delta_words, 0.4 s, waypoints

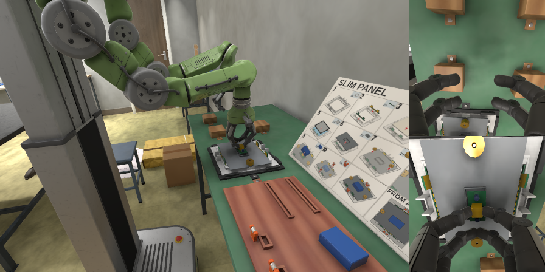R 105 360 696, -2 99 12, -99 0 -17, 11, tips 18 -13 146, 18 14 145, -18 5 143, -18 -5 143. L 91 312 942, 0 100 0, 98 0 20, 45, tips 19 30 130, 18 -30 130, -18 -30 130, -18 30 130. Base. Camera 411, -3 42 91, 100 8 0

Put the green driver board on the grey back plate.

R right 3 down 8 near 1 close 11t500517492i500474487m500482490r500517491 L right 0 cw 1 tipright 1 close 1t500501500i500501500m500500500r500500500 B500500500
